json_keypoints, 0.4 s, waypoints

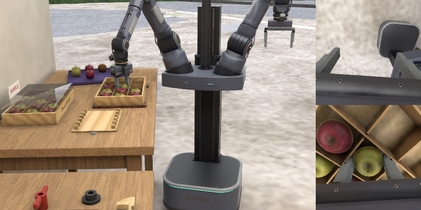R 431 -359 45, 0 -1 -100, -86 50 0, 54. L 253 400 251, 0 0 -100, 0 -100 0, 110. Base. Camera 2260 348 578, -91 -26 -31, -27 96 -3
{"right": {"points": [431.3, -358.3, 164.6, 463.3, -377.5, 44.8, 399.5, -340.3, 44.5]}, "left": {"points": [252.9, 400.2, 371.0, 252.7, 335.3, 250.9, 252.7, 465.3, 251.1]}, "base": [0.0, 0.0, 0.000]}

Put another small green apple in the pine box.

{"right": {"points": [431.8, -357.9, 156.5, 470.4, -380.6, 36.6, 393.1, -336.5, 36.4]}, "left": {"points": [253.0, 400.3, 370.9, 252.7, 335.5, 250.8, 252.7, 465.5, 251.0]}}
